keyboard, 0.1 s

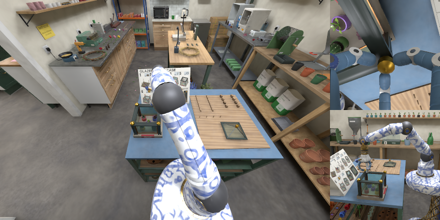R -38 559 538, -1 100 -1, 83 1 56, 29, tips 0 -23 132, 20 10 132, -19 11 132. Base. Head 0 49. Camera 1604, 0 75 66, 100 0 0

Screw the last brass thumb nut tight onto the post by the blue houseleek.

> q13 index -1 1 1
